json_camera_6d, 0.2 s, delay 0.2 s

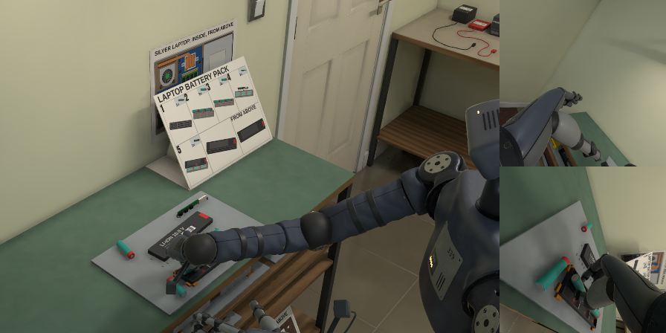R -146 248 1573, 27 49 83, -79 -38 48, 5, tips 15 33 124, 16 61 125, 7 45 63, -10 42 56, -22 42 51. L -37 250 1068, -59 -33 74, 79 -7 61, 96, tips 15 12 123, 21 -106 124, 4 -106 125, -13 -107 122, -28 -104 102. Camera 1113, 7 -83 -55
{"right": {"position": [-0.146, 0.248, 1.573], "rotation": [-0.555, 0.783, -0.282, -0.788, -0.385, 0.481], "gripper": 0.005, "thumb": [0.015, 0.033, 0.124], "index": [0.016, 0.061, 0.125], "middle": [0.007, 0.045, 0.063], "ring": [-0.010, 0.042, 0.056], "little": [-0.022, 0.042, 0.051]}, "left": {"position": [-0.037, 0.250, 1.068], "rotation": [0.152, -0.941, -0.303, 0.793, -0.068, 0.606], "gripper": 0.096, "thumb": [0.015, 0.012, 0.123], "index": [0.021, -0.106, 0.124], "middle": [0.004, -0.106, 0.125], "ring": [-0.013, -0.107, 0.122], "little": [-0.028, -0.104, 0.102]}}

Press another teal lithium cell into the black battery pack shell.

{"right": {"position": [-0.145, 0.248, 1.575], "rotation": [-0.554, 0.784, -0.280, -0.786, -0.382, 0.486], "gripper": 0.010, "thumb": [0.015, 0.031, 0.124], "index": [0.016, 0.065, 0.125], "middle": [0.007, 0.045, 0.063], "ring": [-0.011, 0.043, 0.056], "little": [-0.022, 0.042, 0.051]}, "left": {"position": [-0.037, 0.250, 1.069], "rotation": [0.151, -0.941, -0.303, 0.793, -0.067, 0.606], "gripper": 0.096, "thumb": [0.015, 0.012, 0.123], "index": [0.021, -0.106, 0.124], "middle": [0.004, -0.106, 0.125], "ring": [-0.013, -0.107, 0.122], "little": [-0.028, -0.104, 0.102]}}
